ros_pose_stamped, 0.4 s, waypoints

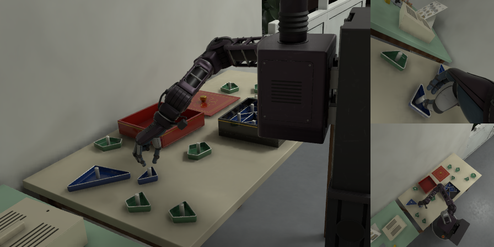R 462 7 63, 4 4 -100, 78 63 6, 19, tips 13 24 105, 20 55 106, 5 55 105, -8 33 56, -18 32 50. Base. Camera -145 999 673, 40 -83 -40, -91 -40 -8
pose: {position: {x: 0.4624, y: 0.0071, z: 0.0626}, orientation: {x: 0.432, y: 0.902, z: 0.026, w: 0.011}}
gripper: {position: 0.0192}
thumb: {thumb_x: 0.0128, thumb_y: 0.0236, thumb_z: 0.1048}
index: {index_x: 0.0204, index_y: 0.0552, index_z: 0.1056}
middle: {middle_x: 0.0052, middle_y: 0.0555, middle_z: 0.1054}
ring: {ring_x: -0.0081, ring_y: 0.0334, ring_z: 0.0555}
little: {little_x: -0.0182, little_y: 0.0325, little_z: 0.0501}
base: {forward: 0.0000, left: 0.0000, turn_left: 0.000}

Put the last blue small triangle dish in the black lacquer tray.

pose: {position: {x: 0.4612, y: 0.0073, z: 0.0352}, orientation: {x: 0.436, y: 0.900, z: 0.021, w: 0.013}}
gripper: {position: 0.0191}
thumb: {thumb_x: 0.0128, thumb_y: 0.0236, thumb_z: 0.1047}
index: {index_x: 0.0204, index_y: 0.0551, index_z: 0.1056}
middle: {middle_x: 0.0052, middle_y: 0.0561, middle_z: 0.1055}
ring: {ring_x: -0.0081, ring_y: 0.0333, ring_z: 0.0555}
little: {little_x: -0.0177, little_y: 0.0326, little_z: 0.0498}
base: {forward: 0.0000, left: 0.0001, turn_left: 0.000}
